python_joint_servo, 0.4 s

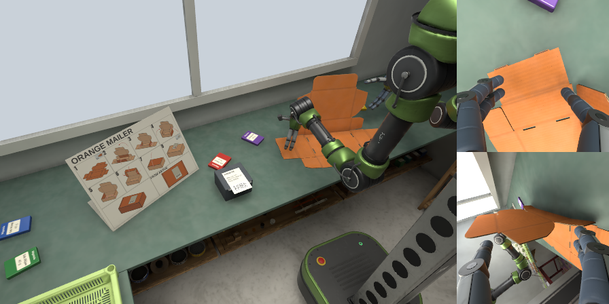R joints 29 17 73 105 -108 106, 538 -235 978, 5 91 -42, -24 -39 -89, 126, tips 0 -75 146, 12 74 147, -12 74 146. L joints 2 -1 106 22 -72 136, 518 205 844, 4 8 -100, 78 -63 -3, 92, tips 0 55 146, 12 -54 147, -12 -53 147. Torso joints 656. Base. Camera -279 847 1685, 67 -28 -68, -38 -93 0
right.servo_j([0.513, 0.298, 1.273, 1.834, -1.879, 1.851])
right.gripper.move(0.126)
right.move_thumb(0.000, -0.075, 0.146)
right.move_index(0.012, 0.074, 0.147)
right.move_middle(-0.012, 0.074, 0.146)
left.servo_j([0.040, -0.024, 1.843, 0.391, -1.253, 2.379])
left.gripper.move(0.092)
left.move_thumb(0.000, 0.055, 0.146)
left.move_index(0.012, -0.054, 0.147)
left.move_middle(-0.012, -0.053, 0.147)
torso.move(0.656)
base.move(0.000, 0.000, 0.000)

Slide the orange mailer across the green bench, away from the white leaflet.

right.servo_j([0.513, 0.305, 1.257, 1.832, -1.879, 1.844])
right.move_thumb(0.000, -0.074, 0.146)
right.move_index(0.012, 0.073, 0.147)
left.servo_j([0.036, -0.019, 1.835, 0.388, -1.251, 2.382])
left.move_index(0.012, -0.055, 0.147)
base.move(-0.030, 0.063, -0.178)
